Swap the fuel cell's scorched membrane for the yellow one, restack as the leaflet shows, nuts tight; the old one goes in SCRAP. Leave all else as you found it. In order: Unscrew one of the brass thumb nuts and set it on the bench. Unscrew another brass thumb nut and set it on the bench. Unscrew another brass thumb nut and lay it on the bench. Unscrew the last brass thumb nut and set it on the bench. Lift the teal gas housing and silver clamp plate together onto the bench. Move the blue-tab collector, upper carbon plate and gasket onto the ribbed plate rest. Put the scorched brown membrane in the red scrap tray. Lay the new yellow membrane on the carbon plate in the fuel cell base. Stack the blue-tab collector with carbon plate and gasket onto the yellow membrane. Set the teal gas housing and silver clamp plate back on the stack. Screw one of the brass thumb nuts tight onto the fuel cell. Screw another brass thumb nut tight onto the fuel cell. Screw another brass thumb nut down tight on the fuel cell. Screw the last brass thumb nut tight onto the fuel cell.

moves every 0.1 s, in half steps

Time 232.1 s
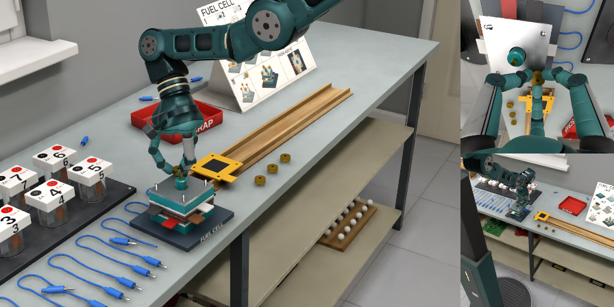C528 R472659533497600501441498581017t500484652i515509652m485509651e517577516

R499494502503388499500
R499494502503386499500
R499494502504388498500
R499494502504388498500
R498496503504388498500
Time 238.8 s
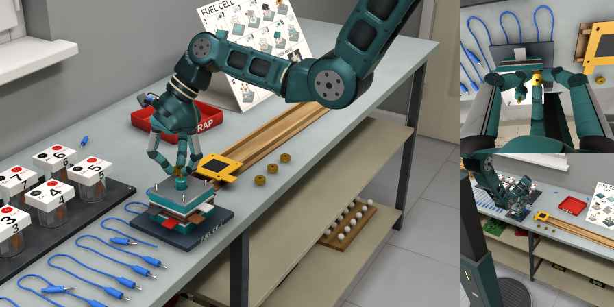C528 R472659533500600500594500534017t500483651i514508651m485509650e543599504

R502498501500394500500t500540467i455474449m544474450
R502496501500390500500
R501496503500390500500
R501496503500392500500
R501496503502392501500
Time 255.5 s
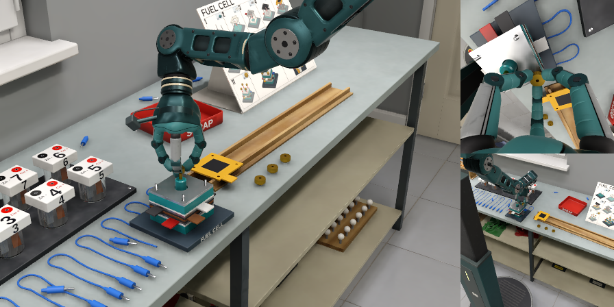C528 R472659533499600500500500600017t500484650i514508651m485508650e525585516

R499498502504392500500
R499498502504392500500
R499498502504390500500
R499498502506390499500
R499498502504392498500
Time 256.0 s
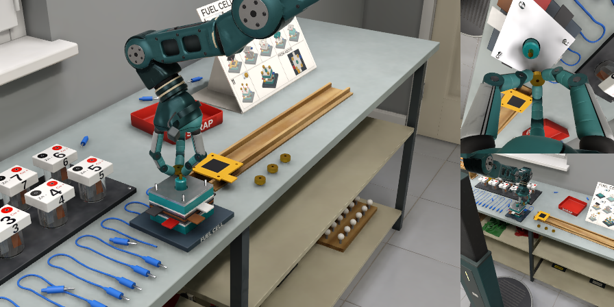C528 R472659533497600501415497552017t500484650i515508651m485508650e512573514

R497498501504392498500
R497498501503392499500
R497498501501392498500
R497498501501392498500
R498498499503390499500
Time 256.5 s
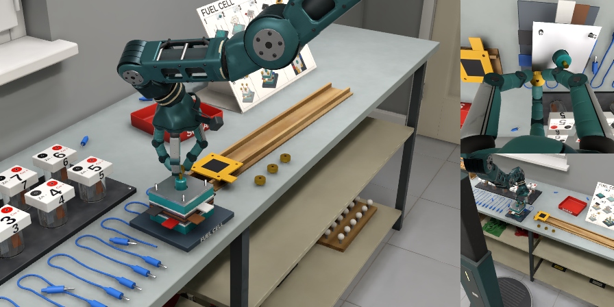C528 R472659533499600499416499445017t500484650i515508651m485508650e518584503

R498498499503390499500
R498498499500392500500
R498498499500392500500
R500498500502392501500
R501498498502392501500
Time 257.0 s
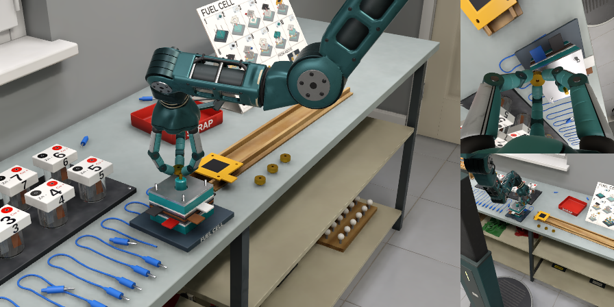C528 R472659533501600499494499400017t500484650i515508651m485508650e536597496

R501498498500396500500
R500498500499410502500
R500498500499430502500
R500498500502462501500
R500498500502488501500
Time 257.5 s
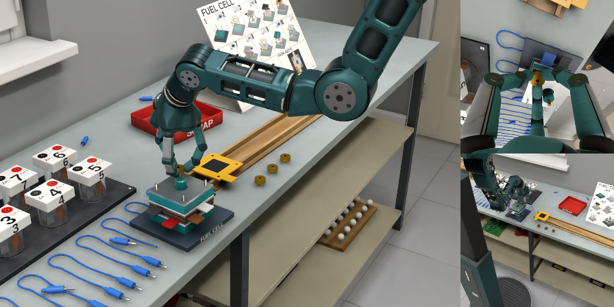C528 R472659533500600500569500428017t500484650i515508651m485508650e545601496

hold
hold
hold
Rt500531478i461477464m538478466
R500498500500498500500t500512494i484491491m515491491
Rt500499500i500500501m500500501
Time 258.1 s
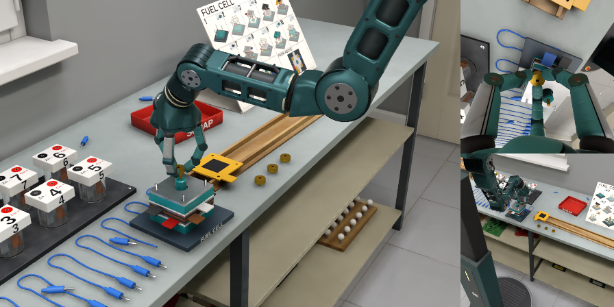C528 R472659533500600500570500429019t500483650i515509651m485509651e546601496

R500498500500502500500t500499500i501500500m499500500
R500490500500506500500t500499500i501500500m499500500
R500482500500514500500t500499499i501500499m499500499
R500482500498536499500t500494500i505503499m496502499
R501488498498558499500t500492501i507504500m494504500
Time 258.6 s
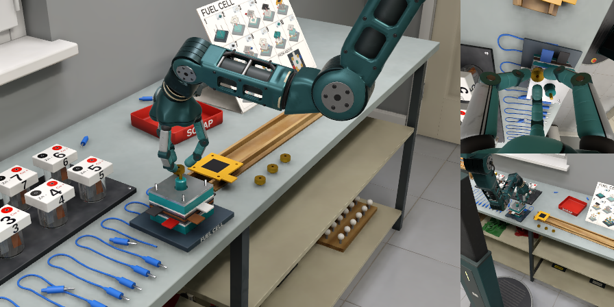C528 R472656533500600500554500416027t500478650i519511651m481511650e544601496

R501494498500580500500t500493502i507504501m494504502
R500498500501598498500t500496501
R497500501500606500500t500497501m497502501
R497500501500606500500
R497500501500608500500
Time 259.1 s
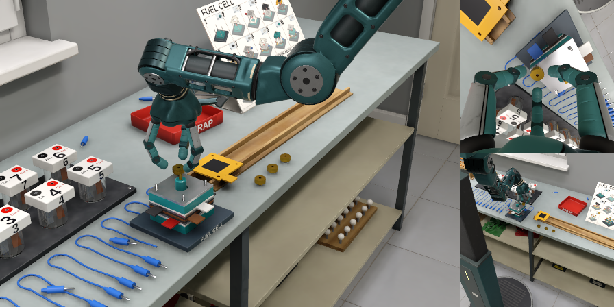C528 R472655533499600500464499407040t500472652i524514652m475514652e531594497

R497498501500606500500
R496498502500606500500
R496500502500606500500
R496500502499608502500
R498500503499608502500
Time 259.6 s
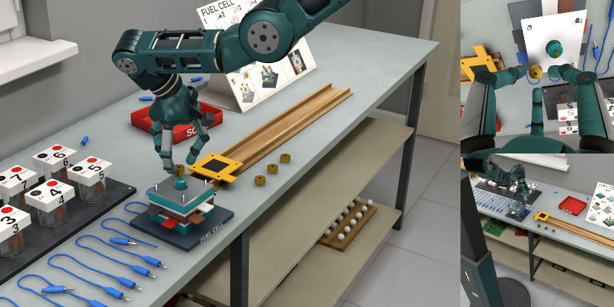C528 R471655533498600501402498481041t500471652i524514652m475514652e515580506

R498498503499608502500
R499498502499606502500
R502500501497606501500
R502500501497606501500
R502500501497608501500
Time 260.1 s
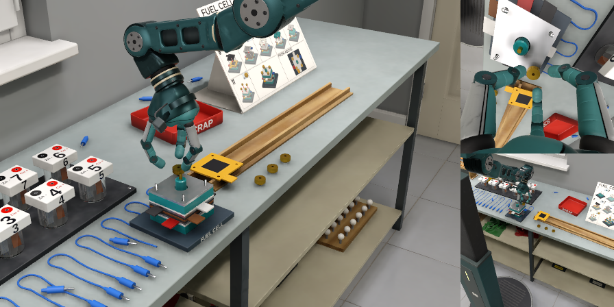C528 R471655534498600501433498574041t500471652i524514652m475514652e513573516

R504500500497606501500
R506500499497606501500
R504500498498608499500
R505500496498608499500
R507500497498606499500
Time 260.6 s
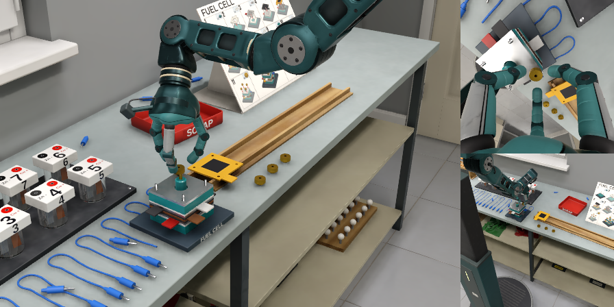C528 R472655533500600501528499596041t500471652i524514652m475514652e529588514

R504502498500606500500
R503502499500608500500
R503500499500606500500
R501500498500604500500
R498500499502590501500
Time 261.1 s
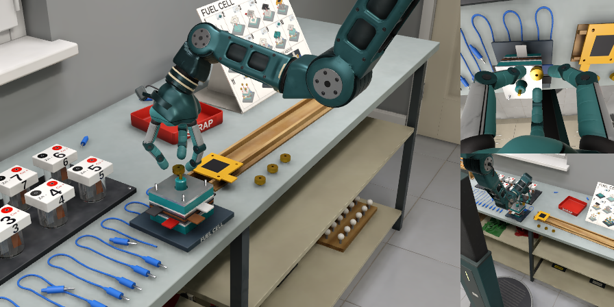C528 R472655533501600500595499530041t500471652i524514652m475514652e544599504

R498500499501568503500
R500500500499538502500
R501500498500512500500
R500500500
hold
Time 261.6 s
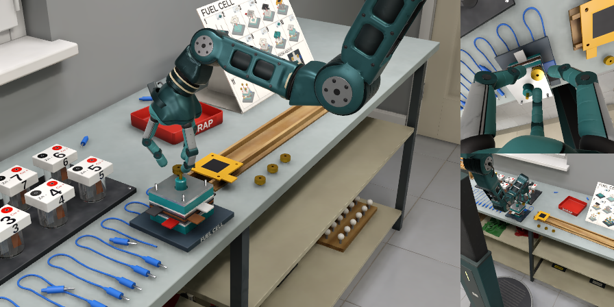C528 R472655533500600500600500506041t500471652i524514652m475514652e547601500

R500504500t500502500i498499500m502499500
R500514500t500508500i494496500m507496500
R500524500t500511500i490494500m510494500
R500520500t500508500i493496500m507496500
R500508500500494500500t500512495i485491493m515491493
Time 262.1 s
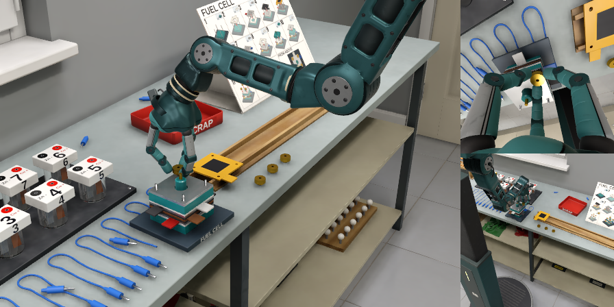C528 R472659533500600500600500507023t500481652i517510652m483510653e547601501

R502500501500472500500t500526484i468481475m533481475
R502500501500446500500t500539470i455474452m545474452
R500498500501420498500t500540467i454474447m546473447
R502498501500402500500i455474448m545474448
R502498501500394500500i455474449m545474449
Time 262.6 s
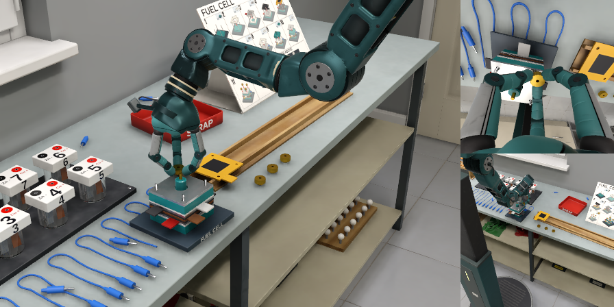C528 R472659533500600501574500567017t500484650i515508650m485509651e541597506

R502496501500390500500
R501496503500390500500
R501496503500392500500
R501496503502392501500
R501496503502392501500
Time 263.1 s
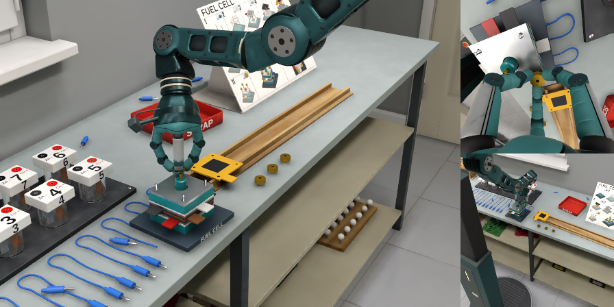C528 R472659533498600501480499598017t500484650i515508651m485509651e525585515

R499496502503392499500
R499496502503392499500
R499496502503390499500
R499496502504390500500
R499496502504390500500
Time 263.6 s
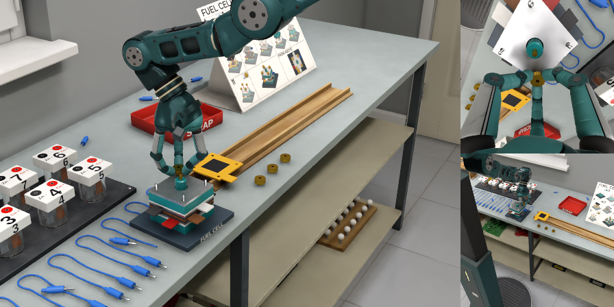C528 R473659533497600500406497533017t500484650i515508651m485509651e512573514

R497496501504390498500
R497498501504392498500
R497498501503392499500
R497498501501392498500
R497498501501392498500
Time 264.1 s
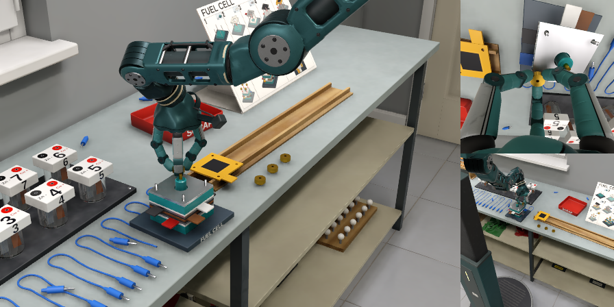C528 R472659533499600499423499436017t500484650i515508651m485508651e519584503

R498498499501392498500
R498498499502392501500
R498498499502392501500
R498498499500392500500
R498498499500392500500
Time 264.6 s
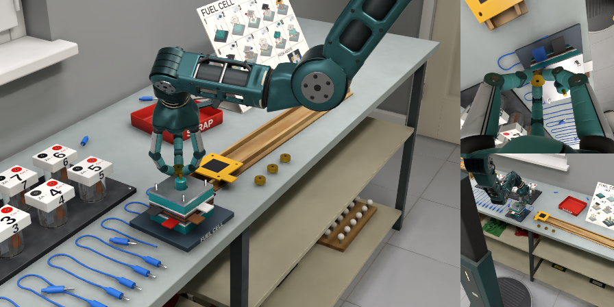C528 R472659533501600499515499401017t500484650i515509651m485509651e536597496

R501498498501394503500
R501494498501412503500
R500494500500432500500
R500496500500462500500
R500500500500486500500t500538470
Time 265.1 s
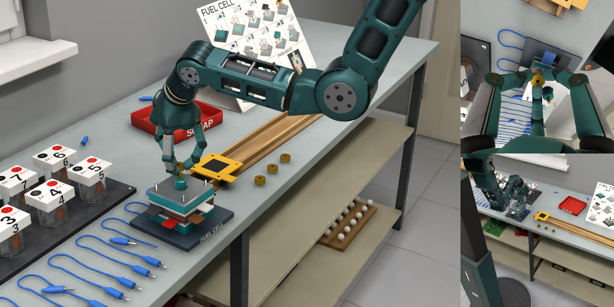C528 R472658533500600500570500429017t500484650i515509650m485509651e545601496

R502500501500498500500
hold
R501498498
R501482498
R505464503500502500500
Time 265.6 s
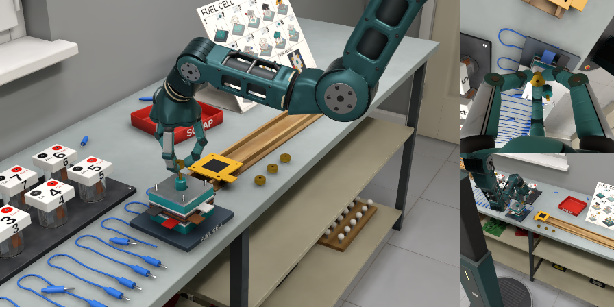C528 R472655533500600500570500428017t500484650i515508650m485509651e546601496

R522462521500510500500
R545472542500518500500
R560484559500526500500
R571494568500530500500
R574500570499532497500
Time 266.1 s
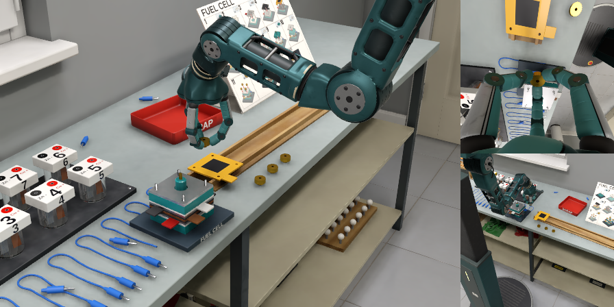C528 R487650547500600500553500415017t500484650i515508650m485509651e551603498

R573500572499532497500
R573500572501532498500
R574500570500532500500
R574500570500532500500
R573500572501532498500
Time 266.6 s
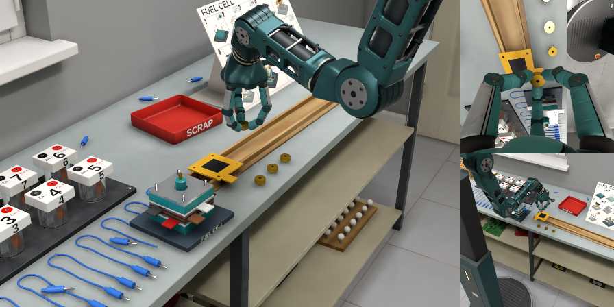C528 R508650567500600499524499403017t500484650i515508650m485509651e556603502

R573500572501532498500
R573498572503532499500
R573498572503532499500
R574500570501532498500
R571504568501530498500
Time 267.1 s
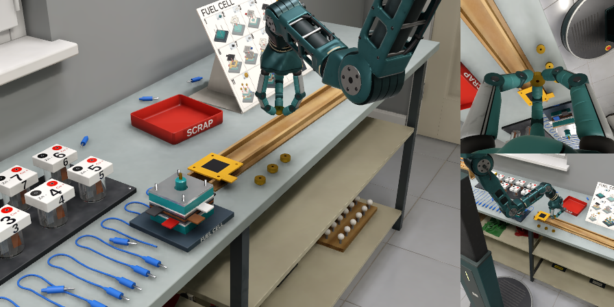C528 R526650584500600499497499400017t500484650i515508650m485509651e558601510

R565512562501528498500
R552530549500522500500
R535550534500516500500
R519574519
R506590506503502499500
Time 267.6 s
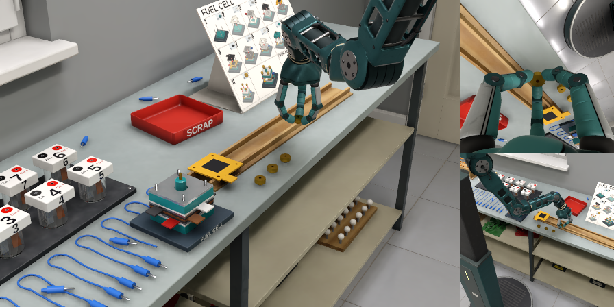C528 R539664596500600499479499402017t500484650i515508650m485509651e560598519

R500592500
R498582499
R498560499
R499538497
R498516499
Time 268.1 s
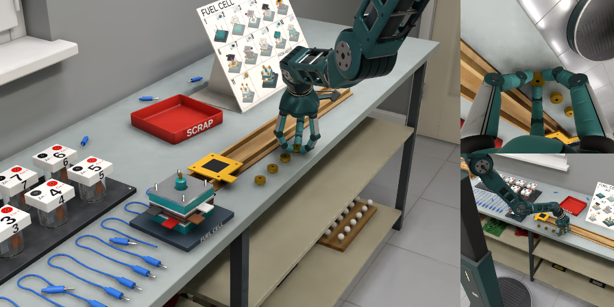C528 R539681596500600500479500402017t500484650i515508650m485509651e558596523

hold
hold
Rt500530479i461478464m539479464
Rt500511494i484491491m516491491
Rt500499500i500500501m500500501
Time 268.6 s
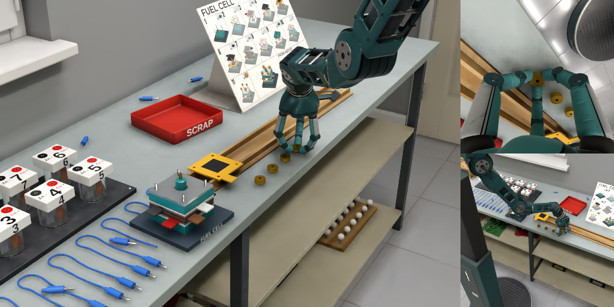C528 R539681596500600500479500402019t500483650i515509651m485509651e558596523

Rt500499500i501500500m499500500
Rt500499500i501501500m499501500
Rt500499499i501501499m499501499
R500500500t500495500i505503500m495503500
R500492500t500485501i512507500m488507500
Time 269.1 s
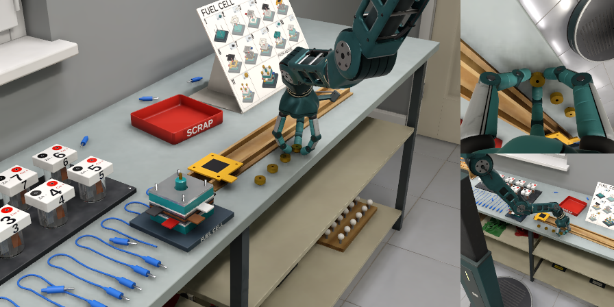C528 R538681596500600500479500402028t500478650i520511651m480511651e558596523

R500468500t500480502i516509501m484509501
R500442500t500480501i517510501m483510501
R500418500t500482501i517510501m483510501
R499404497t500482500i516509500m484509500
R496406491t500482500i516509500m484509500
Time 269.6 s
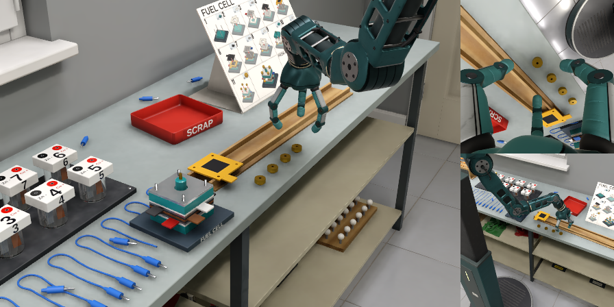C528 R538661596500600501479501402087t500447652i544525652m456525652e560599518

R491416480498496499500t500482500i516509500m484509500
R481438462498492499500i512507500m488507500
R470462442498488499500
R460482421498484499500
R456496409500482500500
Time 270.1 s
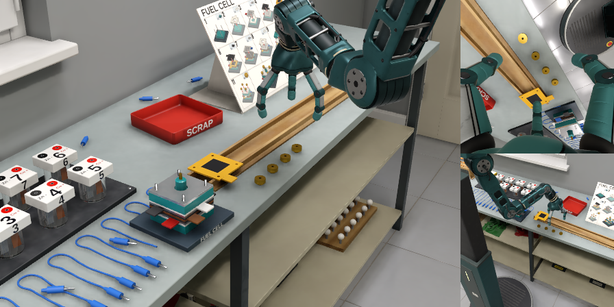C528 R532649583500600500488500401118t500432652i558533653m442533653e561602508

R453502405499480502500
R455500406497480501500
R453500405497482501500
R453502405500482500500
R454502408500480500500
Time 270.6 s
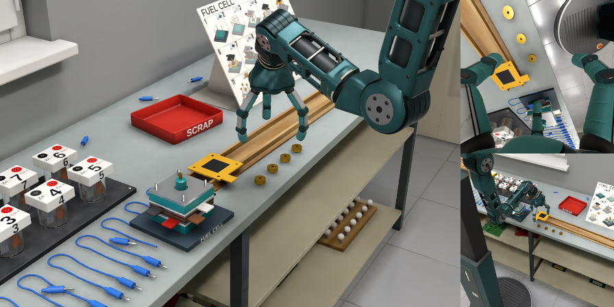C528 R519649557500600501506501400118t500432652i558534653m442534653e565606493

R454500408497480501500
R453500405497482501500
R453502405499482502500
R453500405499480502500
R455500406497480501500
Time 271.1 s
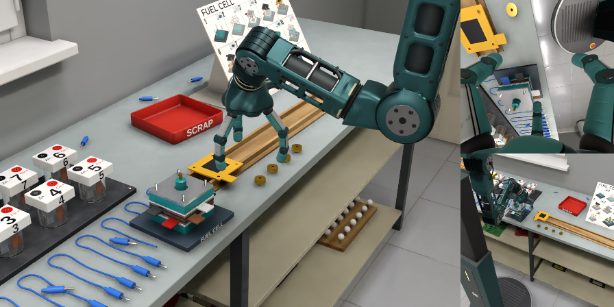C528 R505649528500600501526501404118t500432652i558534653m442534653e569607486

R454500408497482501500
R453500409498482499500
R457500417498482499500
R469500433497486501500
R481500462
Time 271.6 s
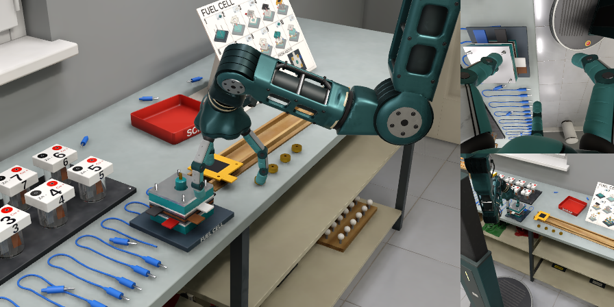C528 R495649506500600500540500409118t500432652i558534653m442534653e566606485

R493500489499498502500
hold
hold
hold
hold
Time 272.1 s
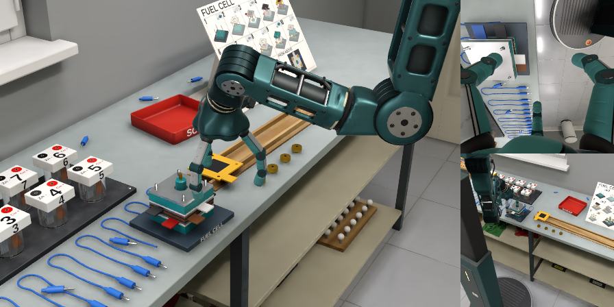C528 R494649506500600500541500409118t500432652i558534653m442534653e565606485

hold
R499500502
hold
hold
hold
B505500500
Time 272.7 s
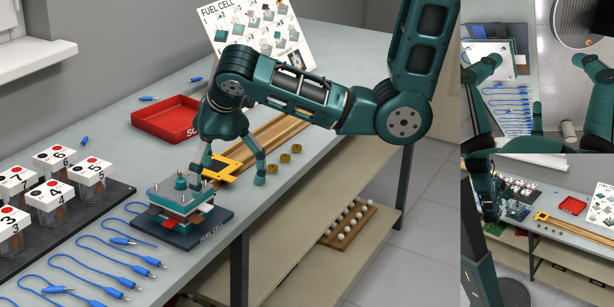C528 R494649506500600500541500409118t500432652i558534653m442534653e565606485

B517500500
B532500500
B543500500
B547500500
B541500500
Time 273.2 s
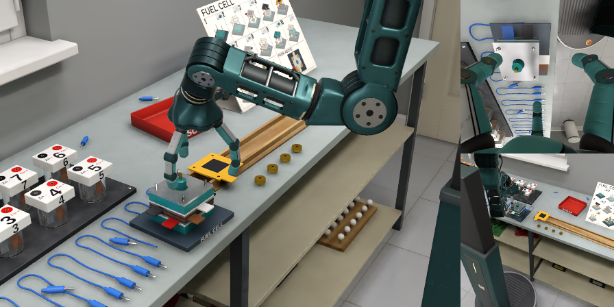C528 R482649515499600500541500409118t500432652i558534653m442534653e551606496

B529500500
B512500500
hold
hold
hold
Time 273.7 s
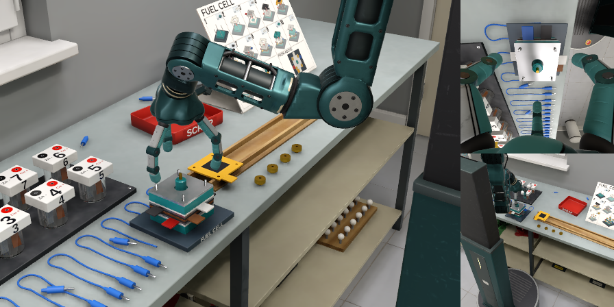C528 R475649521500600500541500409118t500432652i558534653m442534653e545606500

hold
hold
hold
hold
hold
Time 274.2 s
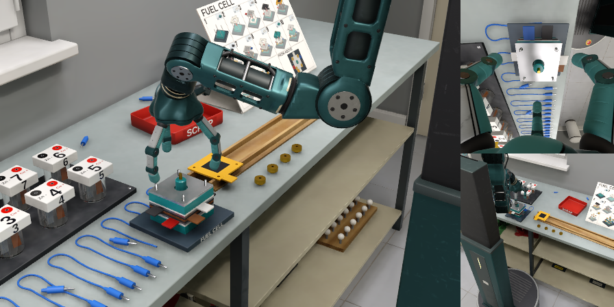C528 R474649521500600500541500409118t500432652i558534653m442534653e545606500

hold
R499516502
R499532502
R500536500
R501530498
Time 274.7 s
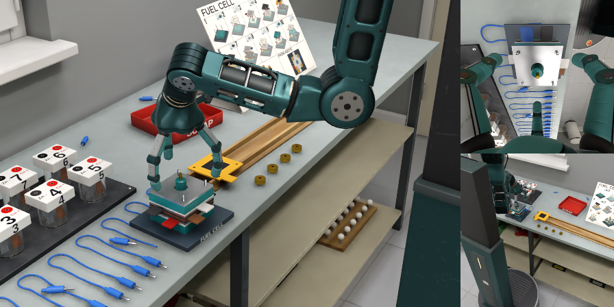C528 R474654521500600500541500409118t500432652i558534653m442534653e546606500

R501516498
hold
hold
hold
R500520500
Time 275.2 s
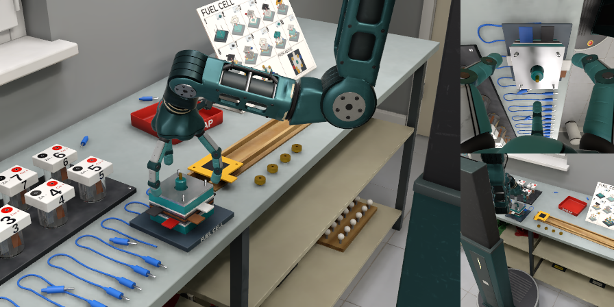C528 R474656521500600500541500409118t500432652i558534653m442534653e547607500

R500538500
R502538501
R502528501
R500516500
hold
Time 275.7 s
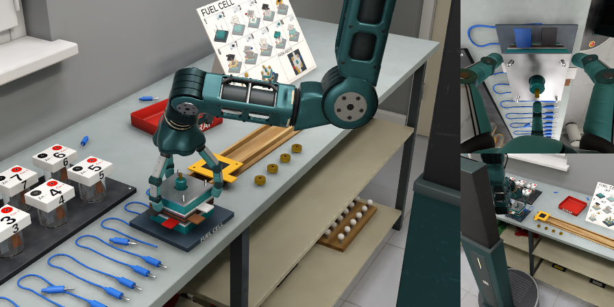C528 R474665521500600500541500409118t500432652i558534653m442534653e547607500

hold
hold
Rt500508500i495497500m505497500
Rt500514500i490494500m510494500
Ri490494500m510494500
Rt500504500i490494500m510494500
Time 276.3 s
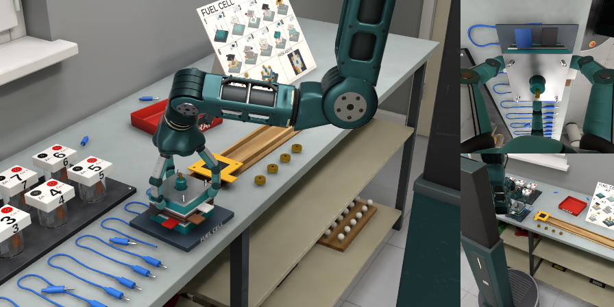C528 R474665521500600500541500409101t500441653i552530652m451528652e547607500

Rt500499500i495497500m504498500
Rt500507500i484491499m512493499
Rt500517499i475485497m520488497
Rt500519499i474485497m521488497
Rt500519499m519489497
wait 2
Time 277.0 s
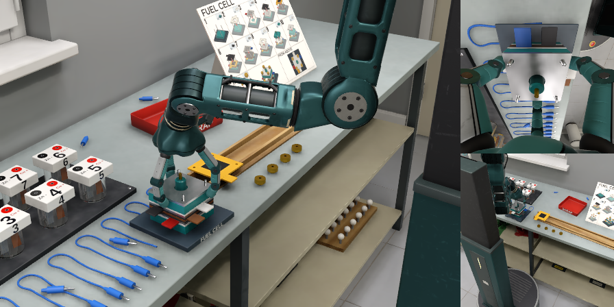C528 R474665521500600500541500409094t500441653i550529653m457525653e547607500

R500490500i475485496m518489496
R500480500
R500468500i475484496m517489496
R500462500i476484497m517488497
R500458500i476484497m517488497
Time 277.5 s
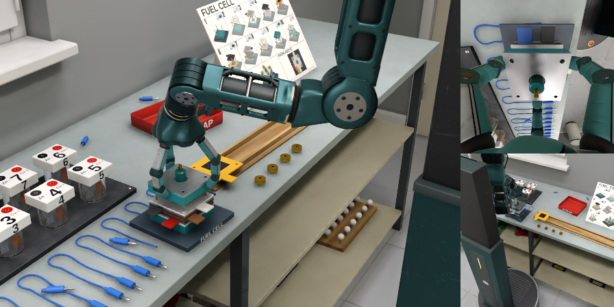C528 R474659521500600500541500409094t500441653i550529653m457525653e547607500

R500462500i476484497m517488497
R500478500i476484496m517488496
R498492499i476483496m517488496
Ri476483496m517488496
R500498500i476483496m517488496
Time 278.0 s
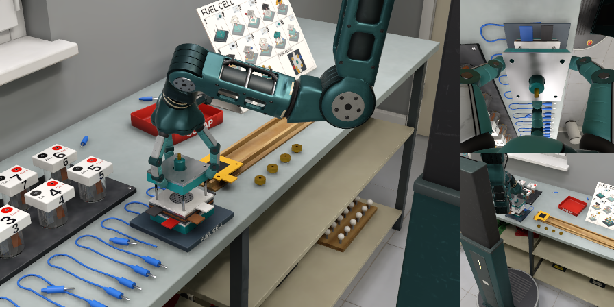C528 R474654521500600500541500409094t500441653i550529653m457525653e546606500

R502494501i476483496m517487496
R500470500i476483496m517487496
R499444502i476483496m516487496
R495432516i476482496m516487496
R488436538i477482496m516487497
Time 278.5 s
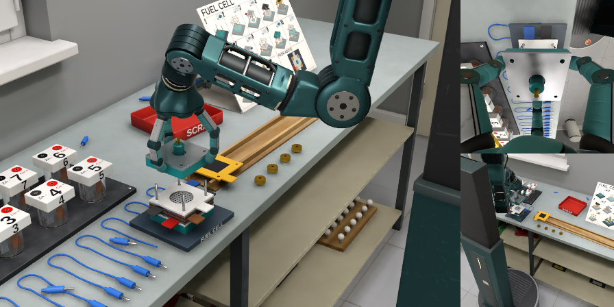C528 R474646521500600500541500409094t500441653i550529653m457525652e544606500

R479458564i477482496m516487497
R472482591i477482496m516487497
R467496602i477482496m516486496
R468500605i477482496m516486496
R469500603i477481496m516486496
